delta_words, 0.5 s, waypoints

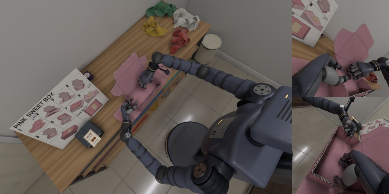R -21 871 429, 0 100 2, -71 1 -71, 40, tips 15 20 124, 21 74 125, 4 74 125, -12 75 122, -27 77 109. L -113 823 288, 60 14 78, 79 2 -61, 11, tips 20 -27 126, 17 -61 128, 6 -43 70, -9 -40 62, -21 -40 55. Base. Camera 1749, -4 93 36, 100 4 0

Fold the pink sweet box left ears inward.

R left 1 down 1 away 1 close 2t500500501i501498500r500500500l500500500 L left 1 down 1 away 1 tipaway 0 open 75t491551491i498448492m500500504r500500504l500500504 B500500500
